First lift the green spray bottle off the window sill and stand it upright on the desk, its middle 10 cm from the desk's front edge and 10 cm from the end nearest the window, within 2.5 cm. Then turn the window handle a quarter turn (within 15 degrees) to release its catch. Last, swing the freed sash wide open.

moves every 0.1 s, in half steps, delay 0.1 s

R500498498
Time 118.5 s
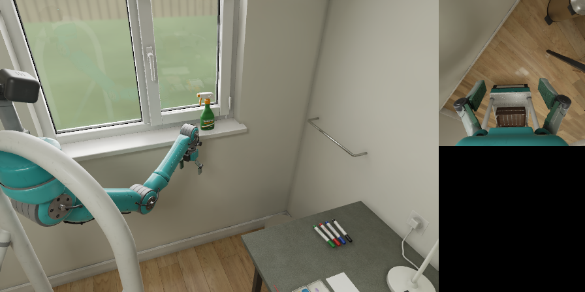C533 R469741563500600500591500459096

R502492504504498498500
R505484513508498499500
R508472523514496498500
R514460536521492494500
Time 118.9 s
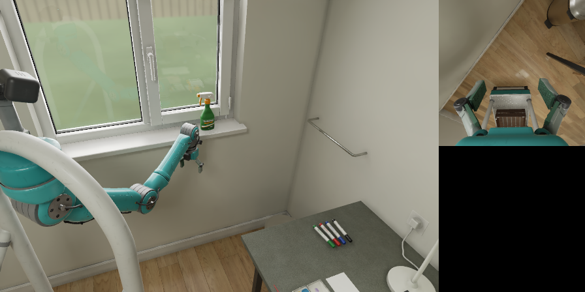C533 R470738566501600506592501461096

R517452544527490493500
R519446550531490491500
R520444553533490492500
R520442555533488492500
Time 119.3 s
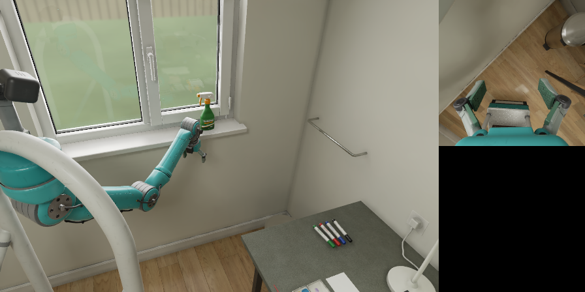C533 R474727578505596528595504469096

R522440555533488492500
R522442553535490492500
R522442553535490492500
R520440553535488492500
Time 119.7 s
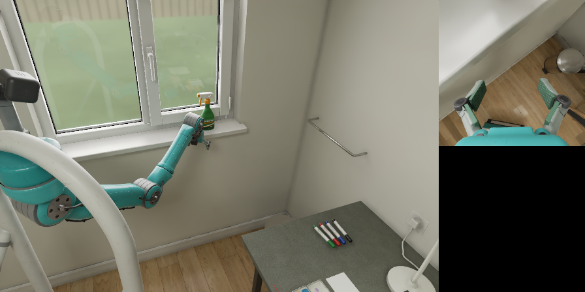C533 R479715590508586551597505478096

R520440553535488492500
R520442553533490492500
R520442553533490494500
R519444550533490494500
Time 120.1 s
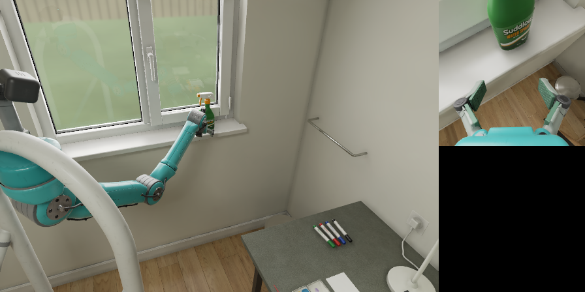C533 R484702603507570571599503487096

R517452542529490493500
R512458536525492493500
R509466525519494494500
R506476517514496498500
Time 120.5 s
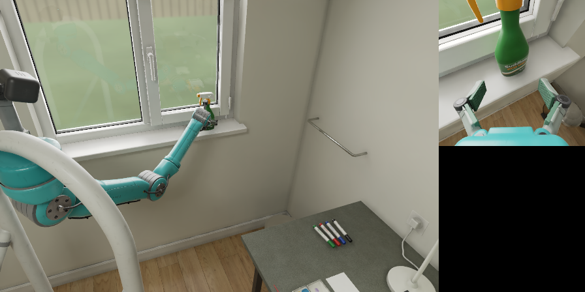C533 R487694611505556583600500494096

R505484511510498499500
hold
hold
hold
hold
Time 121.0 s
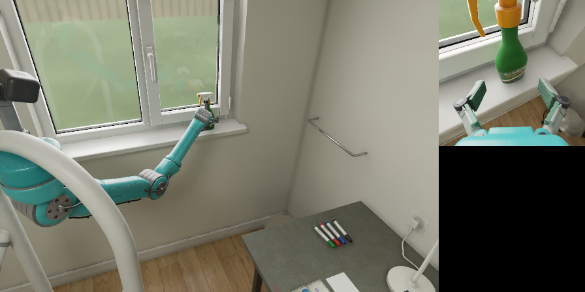C533 R487692613504553585600500495096

R498496498
R498494496
hold
R498496498
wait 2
R501502508500498500500
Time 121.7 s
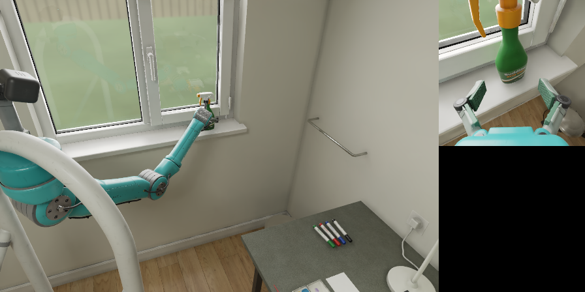C533 R487692613504553585600500495096

R502506520
R502512532500498500500
R502518540500496500500
R502518540
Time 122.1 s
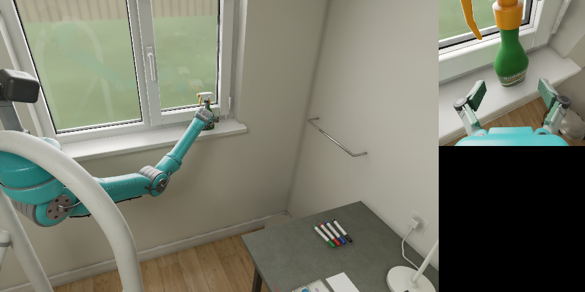C533 R488694619502553585600500497096

R500518538
R498520536
R498520534
R501514526
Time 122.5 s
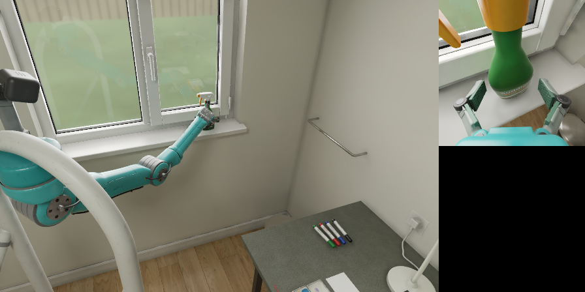C533 R488700628501553585600501498096

R500508518
R499502508
hold
R498496498
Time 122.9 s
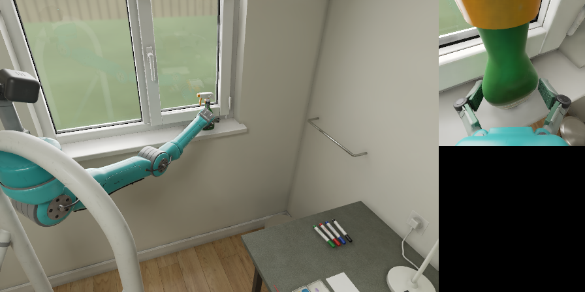C533 R488702631502553585600500498096

R498496498500500500460
R498496498500500500460
R498496496500500500460
hold
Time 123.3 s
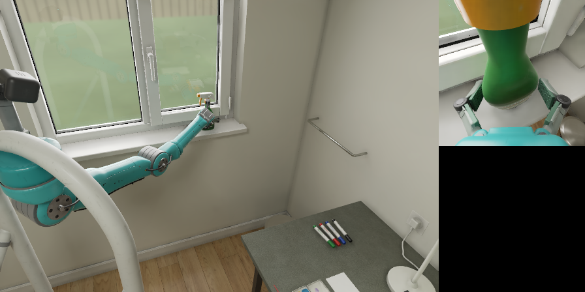C533 R488702631502553585600500498096

hold
R498496498500500498460
R498496498500500498490
R500496498500500500490
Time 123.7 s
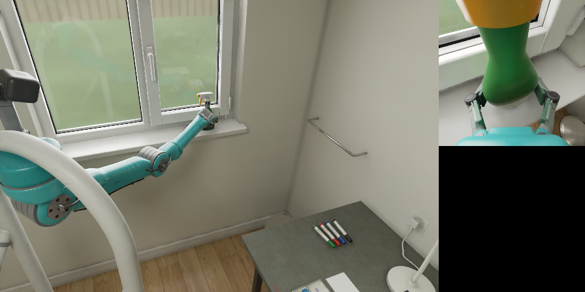C533 R488702631502553585600500498079

R500496498500500500490
R500486496
R498472496
R501458494
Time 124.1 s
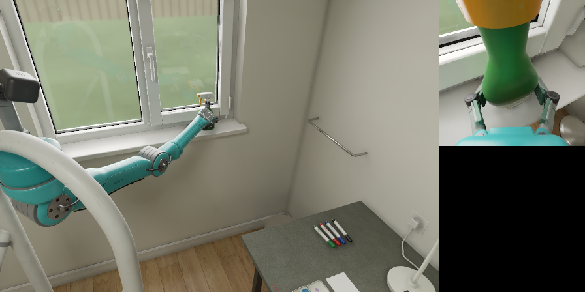C533 R488701631502553585600500498078

R501454492
R501456492
R499466494
hold
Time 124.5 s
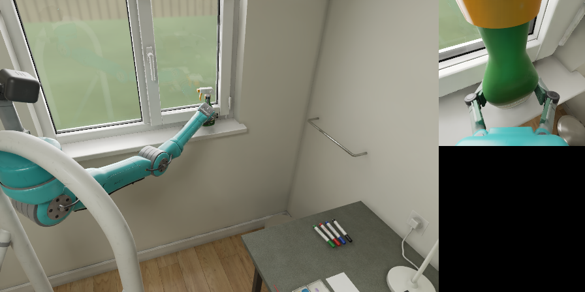C533 R489693630502553585600500498078

hold
R498494498
hold
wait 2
R506494481
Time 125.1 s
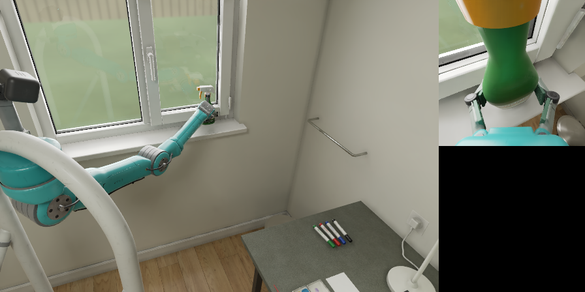C533 R489692630502553585600500498078

R514494463
R523494440
R529496423
R536500409502502500500
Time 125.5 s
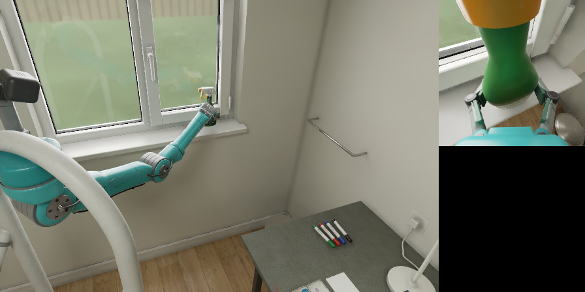C533 R493692621502553585600500498078

R541504404500504500500
R543512402500506502500
R545520404500510502500
R545528404500516500500
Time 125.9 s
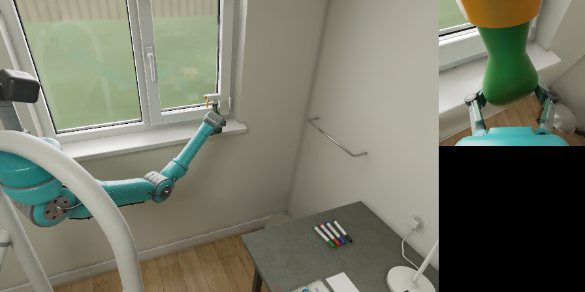C533 R502694600506553585600500493078

R545532406500520500500
R544534408500520500500
R544534408500518500500
R547534407500520500500
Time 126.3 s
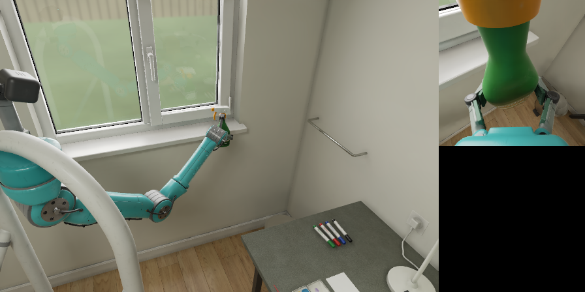C533 R512702580517552583598500479078

R545534406500520500500
R545534406498520500500
R545534406498520500500
R544534408500520500500
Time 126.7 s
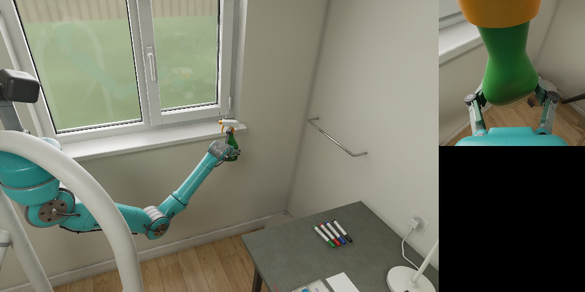C533 R522710560530553580594500465078

R544534408500520500500
R545534406500520500500
R545534406500520498500
R545534406498520498500
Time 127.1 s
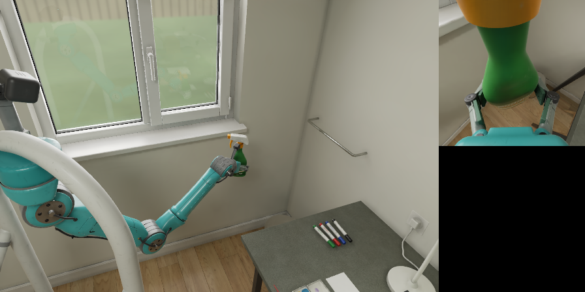C533 R532719540541553574587501451078

R545532406500520500500
R542532408500520500500
R542534408500520500500
R544532408500520500500
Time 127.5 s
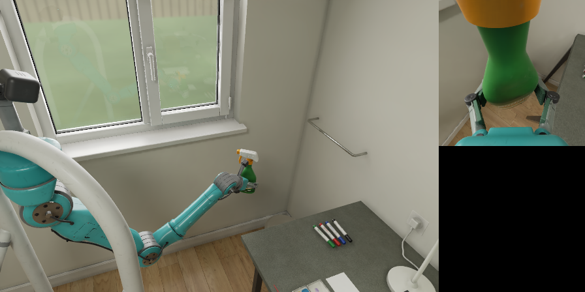C533 R542727519552553567579500439078

R543534406500520500500
R542532408498520500500
R542532408498520500500
R542532408500520498500
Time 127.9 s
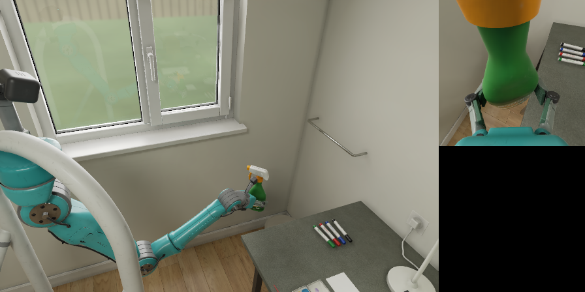C533 R553736499561553559569500428078

R540534410500520500500
R537538416500516500500
R535540423500512500500
R527540437500508500500
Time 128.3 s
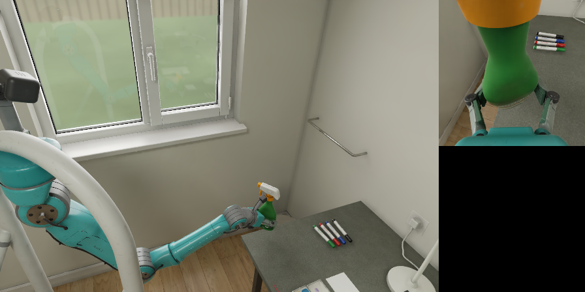C533 R562745480568553550559501419078

R522536450
R514528463498502498500
R507518475
R501508488
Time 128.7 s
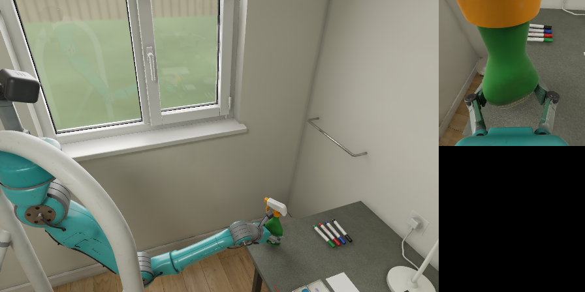C533 R567753470570553548557500418078

hold
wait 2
R498494498
R498496498
R498508498
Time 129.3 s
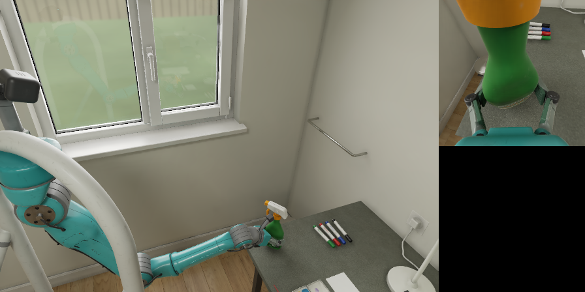C533 R567754469570553548557499418078

R498518500
R498524500
R496520498
R496510498
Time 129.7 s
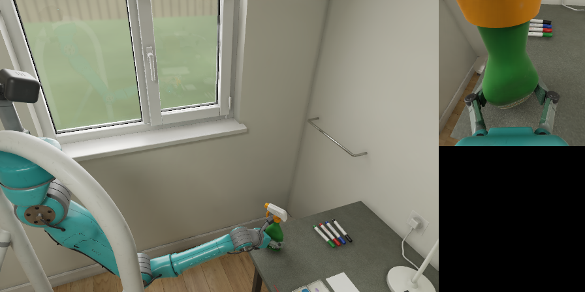C533 R567759469570553548557500418078

hold
hold
R498506500500500500517
hold
hold
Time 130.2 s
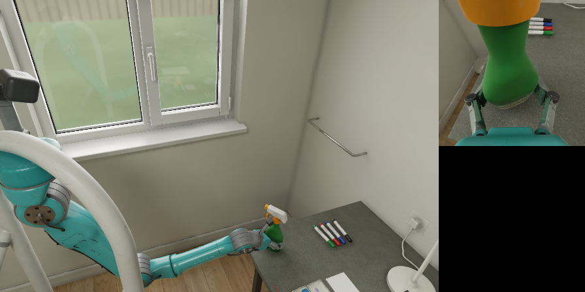C533 R567759469570552549557501418078

hold
hold
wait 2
R498498498
hold
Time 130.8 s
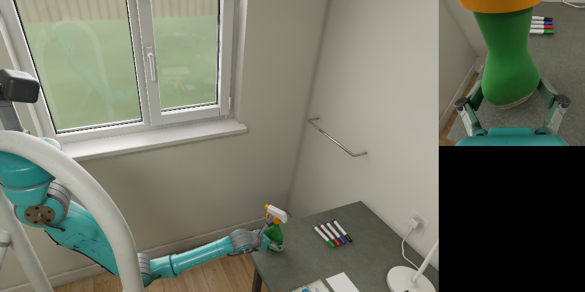C533 R567760469570553548557500418096

hold
R492492495
R481484488
R466472476
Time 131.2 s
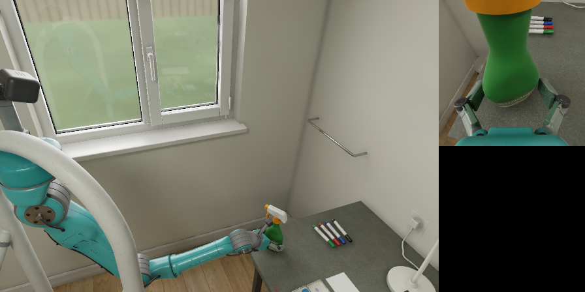C533 R565759468570553548557500418096

R451462466
R441452467
R434446477502496500500
R434442499504492498500
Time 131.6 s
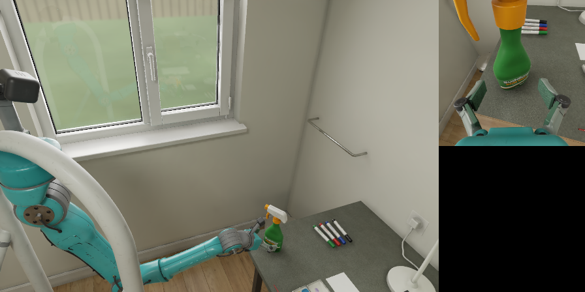C533 R553749462570552549558501418096

R434436529506486499500
R436432553508482499497
R437432563508480497500
R436434565508478497500
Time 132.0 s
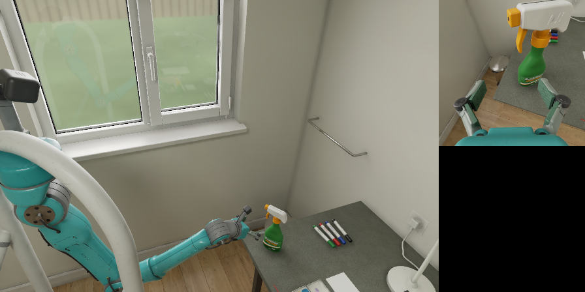C533 R539735471564548559566503425094

R436434567508478497496
R436432565510480497496
R436432565510480497500
R436432565510478497500
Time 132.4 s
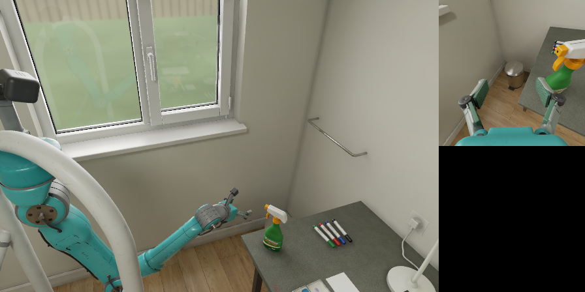C533 R525721486556543571577506436089

R436432565510478497500
R436432565508478499496
R436432565508478499500
R436430565510480497500
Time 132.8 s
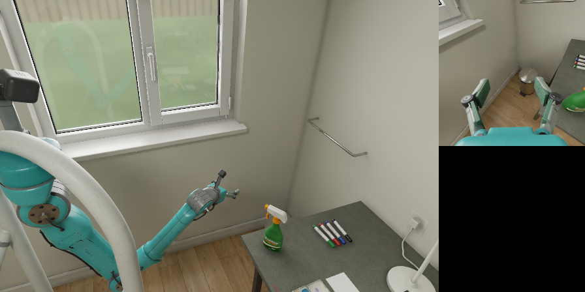C533 R512707500544537581586508449085

R436432565510480497500
R437432563510478497497
R437432563508478497500
R437432563508480497500
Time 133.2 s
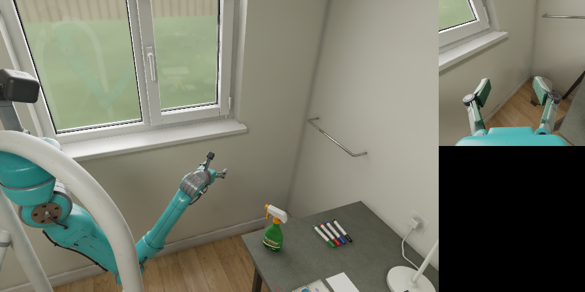C533 R498692514532531590593509463082

R437434561510480497500
R437434561510480497496
R437432561508480497500
R437432561508480497500
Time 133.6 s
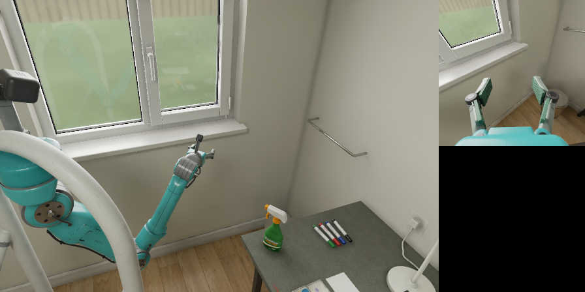C533 R484678529519524595597509478078

R437434561510480497500
R437434561510480497497
R437432561508480497500
R437432559508480499500
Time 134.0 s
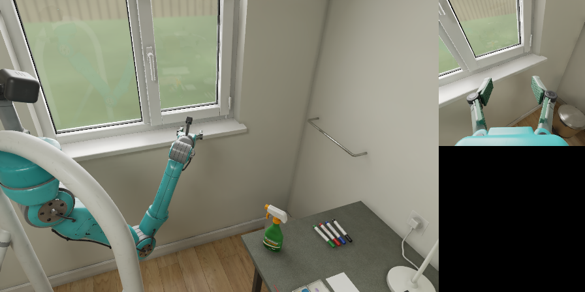C533 R470664543505517598599508493075

R437434559510480499500
R437434559510480497496
R437432559508480497500
R437432559508480497500
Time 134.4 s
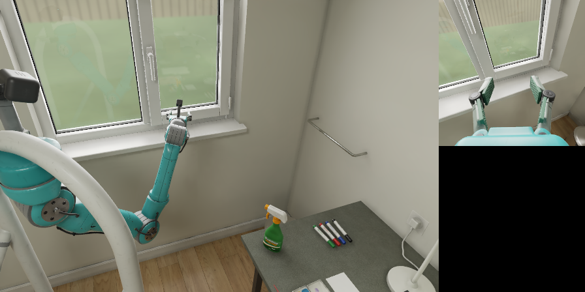C533 R456649557490511599599507509071

R437434559510480497500
R437434559510480497497
R437434559508480497500
R439434560508482497500
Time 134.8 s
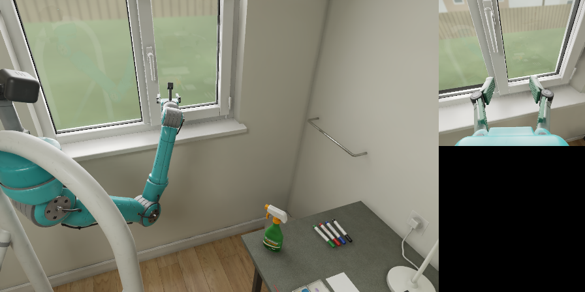C533 R442635571475505597597503524068

R439436562508482497500
R444444570508486499495
R451456579506492499500
R459468580502496498500
